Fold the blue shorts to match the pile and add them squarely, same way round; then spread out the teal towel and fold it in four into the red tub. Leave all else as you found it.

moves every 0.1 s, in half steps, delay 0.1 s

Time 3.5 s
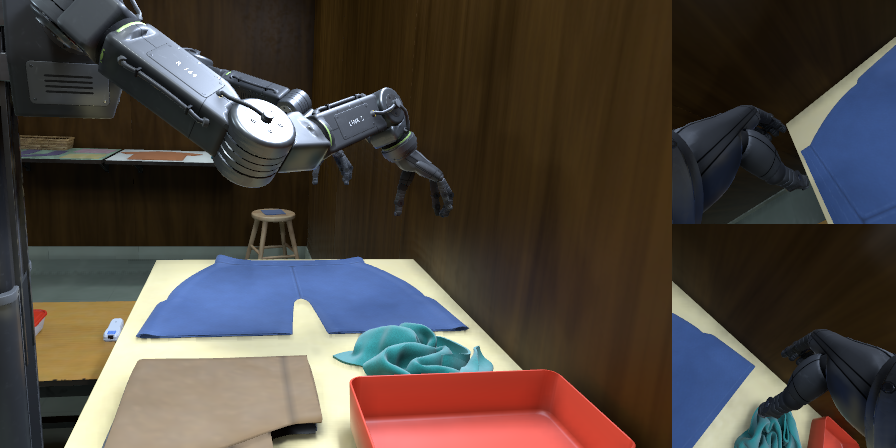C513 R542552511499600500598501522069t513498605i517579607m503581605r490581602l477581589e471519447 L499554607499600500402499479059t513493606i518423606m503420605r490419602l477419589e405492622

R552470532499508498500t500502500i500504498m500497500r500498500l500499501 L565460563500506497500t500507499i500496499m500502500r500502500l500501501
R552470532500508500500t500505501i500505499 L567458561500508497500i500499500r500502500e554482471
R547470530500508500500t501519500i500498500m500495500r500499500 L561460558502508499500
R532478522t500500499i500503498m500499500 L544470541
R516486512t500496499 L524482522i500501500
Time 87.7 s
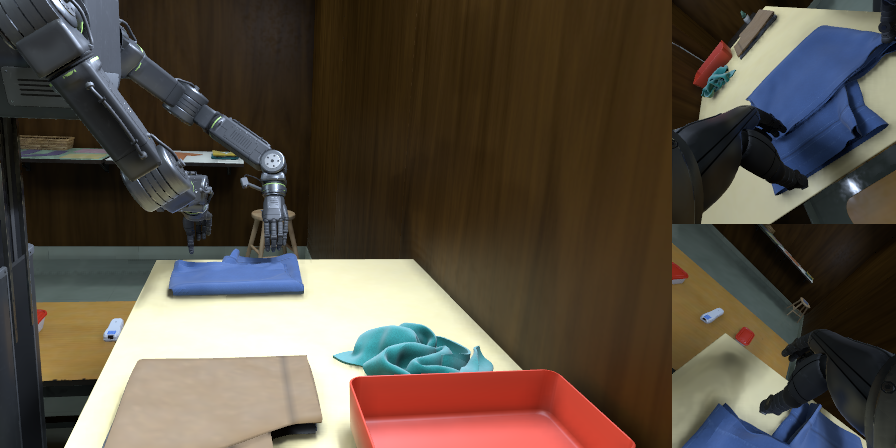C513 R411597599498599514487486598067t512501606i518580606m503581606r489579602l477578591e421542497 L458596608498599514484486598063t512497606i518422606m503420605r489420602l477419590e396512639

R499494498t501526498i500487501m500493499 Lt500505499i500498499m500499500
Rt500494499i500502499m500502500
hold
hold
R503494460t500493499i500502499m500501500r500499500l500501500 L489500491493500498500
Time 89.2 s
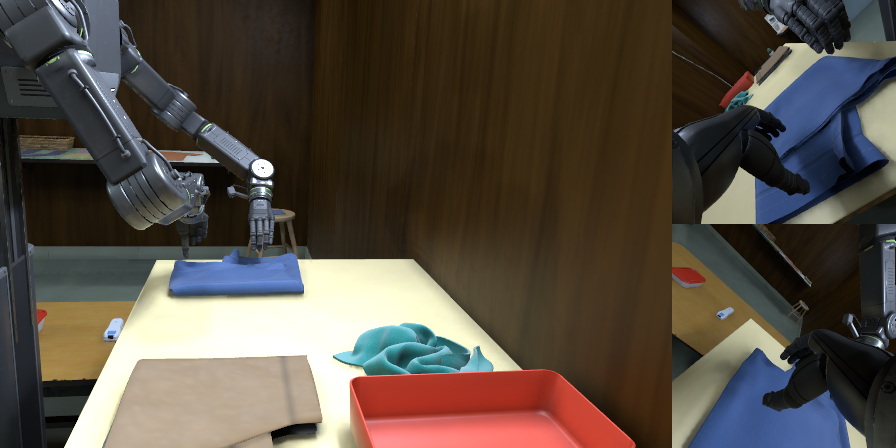C513 R416593565498599516485484597053t513508605i518573606m503575606r489575602l477577591e427541461 L449600601503598483484518597070t512502605i518420605m503419605r489419602l477419590e387519639

R512496431501498502500t500500499i500499500m500498500r500498500l500498500 L468532491
R512498437t500505500i500498500r500498500 L469534492496500498500
R511500443t500501500m500498500r500498500l500498500 L471530494
R512502444t500504500i500497500r500498500 L469520495
R512504447t500499500i500499500m500497500r500498500l500498500 L468512493e485496507
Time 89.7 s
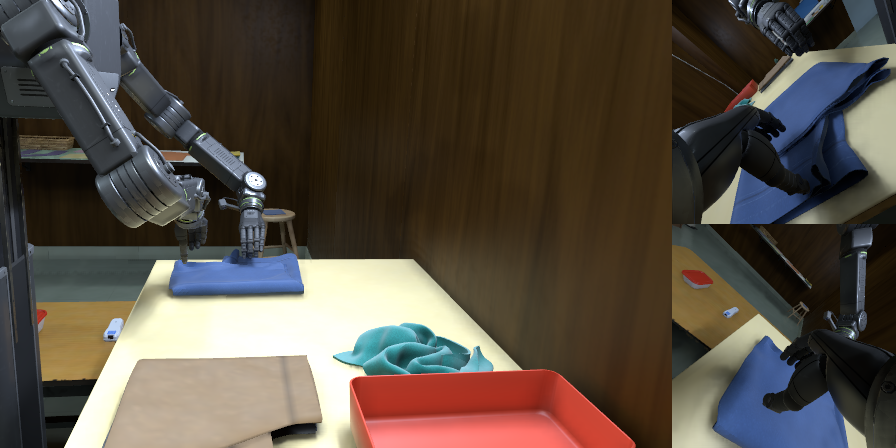C513 R419593553497599517484483597050t513509605i518571605m503572606r490572602l477574591e429537450 L444606600504597476484524596070t512502605i518420605m503419605r489419602l477419590e384523637

R512504453t500504500i500498500m500499500r500498500 L465504493
R509504458t499500500m500497500r500498500l500498500 L462502493
R507504468t500504500i500498500m500499500r500498500 L464500492
R505504475t500499500i500499500m500498500 L465500493
L472500495
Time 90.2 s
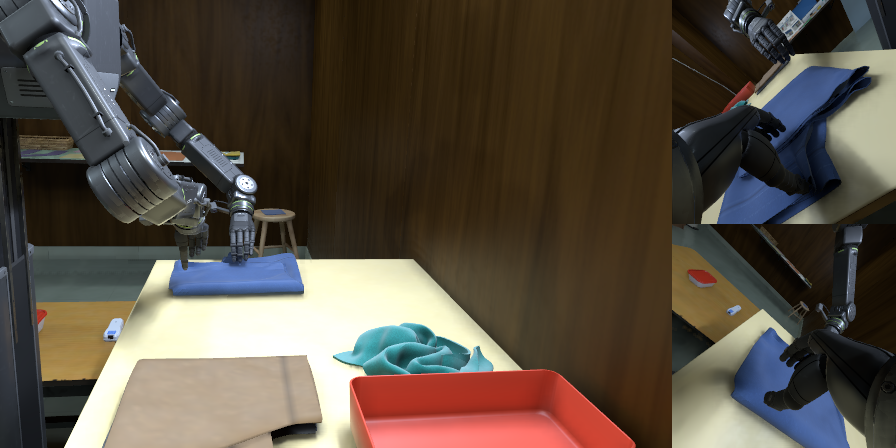C513 R421593545497598517484483597045t512512605i517568605m503569606r490570602l477571592e429534443 L437607599504597476484524596070t512502605i518420605m503419605r489419602l477419590e380521640

R501502492 L479498494t501499500i500501500m500501500r500501500l500499500
L486492496t501496501i500504501r500507500l500504502
R499502498 L493480498t501499500i500501500m500502500r500502500l500501500
L497466500t501497500i500503500r500505500l500504502
R499502498 L500452497t501491500i500505500m500503500r500503500l500503501
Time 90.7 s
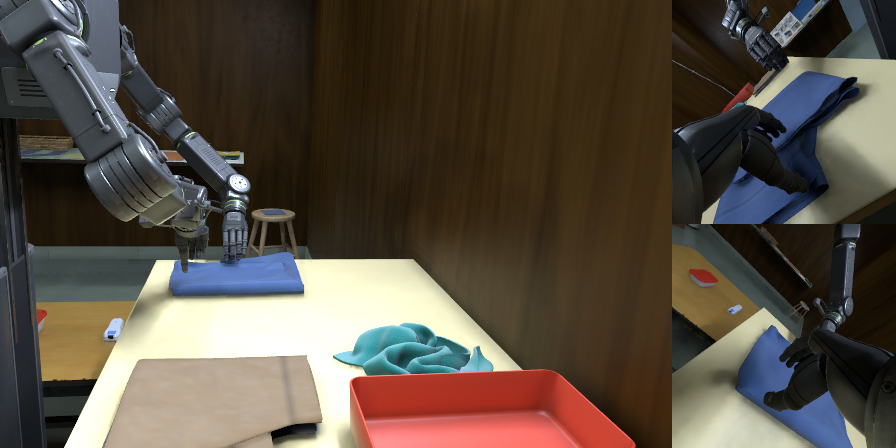C513 R421594543497599517484483597045t513510605i517568605m503568606r490569602l477571592e429533443 L434606598504597476484524596066t512500605i518422605m503421605r489423602l477422590e377519642

L502448499t501501500i500501500m500501500r500499500l500499500
L502450499t500502500i500498500
R500500500 L500464500
hold
hold
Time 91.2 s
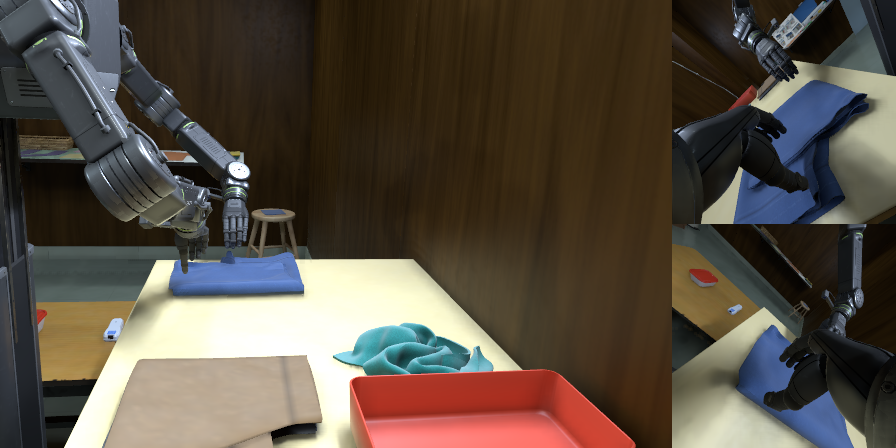C513 R421594543497599517484483597046t513510605i517568605m503568606r490569602l477571592e429533443 L434597598504597476484524596065t512500605i518422605m503422605r489422602l477421590e376514645

hold
hold
L511490488507500502500t500499499i500501500m500501500r500501500l500501500
L522484476513500502500t500497500i500503500r500502500l500502501
R500500497 L541476456518500503500t501482500i500510500m500506500
R502500499 L558476439521500503500t500497500i500503500m500503500r500503500l500502501e559496489
